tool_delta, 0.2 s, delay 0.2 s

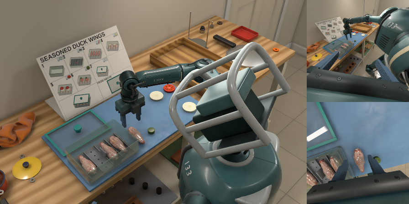R -90 977 981, 0 100 0, 81 0 59, 59. L -87 730 409, 20 39 90, 92 24 -30, 110. Base. Camera 1921, 0 66 75, 100 0 0

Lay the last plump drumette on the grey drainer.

R498500546501501501500 L500500500 B500500500
